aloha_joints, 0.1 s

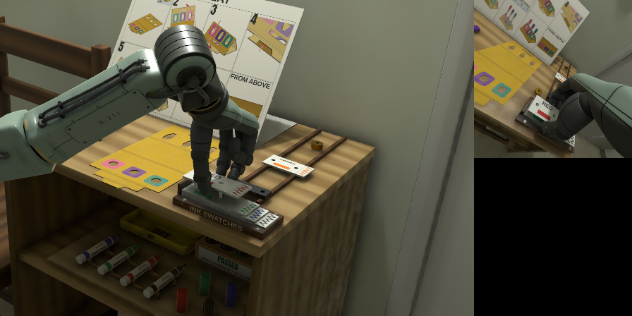R joints 40 11 113 29 -98 -43, 522 -227 58, 1 -2 -100, 97 23 1, 39, tips 20 26 149, 31 85 150, 8 85 150, -14 51 68. Torso joints 584. Camera -122 -898 537, 65 63 -43, 73 -68 9
[0.694, 0.199, 1.965, 0.502, -1.702, -0.745, 0.34, 0.020, 0.026, 0.149, 0.031, 0.085, 0.150, 0.008, 0.085, 0.150, -0.014, 0.051, 0.068, 0.584]

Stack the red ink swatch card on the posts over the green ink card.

[0.694, 0.193, 1.956, 0.501, -1.689, -0.753, 0.22, 0.021, 0.037, 0.147, 0.031, 0.079, 0.149, 0.008, 0.080, 0.149, -0.014, 0.052, 0.067, 0.584]
